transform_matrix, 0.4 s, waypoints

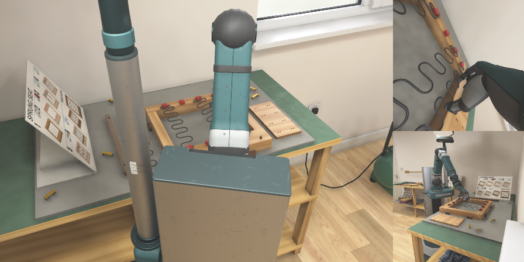R 569 37 103, 21 -32 -92, 85 52 2, 41, tips 15 8 125, 15 85 125, 6 44 74. Base. Camera -540 -33 830, 78 14 -61, 17 -99 -1
matrix: -0.476 0.854 0.211 0.569 0.792 0.520 -0.320 0.037 -0.383 0.015 -0.924 0.103; gripper: 0.041; thumb: 0.015 0.008 0.125; index: 0.015 0.085 0.125; middle: 0.006 0.044 0.074
base: 0.000 0.000 0.000

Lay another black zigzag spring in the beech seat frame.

matrix: -0.477 0.854 0.210 0.569 0.792 0.521 -0.319 0.037 -0.382 0.014 -0.924 0.118
